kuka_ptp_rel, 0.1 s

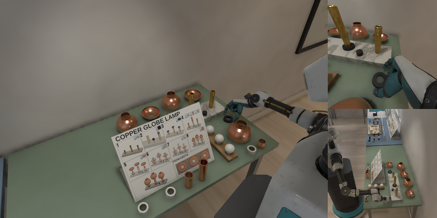R joints 3 57 79 79 -42 14, 471 -532 38, 19 47 -86, 92 -39 -1, 47, tips 15 5 124, 15 89 125, 6 44 74, -10 40 66, -21 39 59. Torso joints 340. Base. Camera 51 350 857, 58 -51 -64, -69 -72 -5

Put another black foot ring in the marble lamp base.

GRIP(47.1)
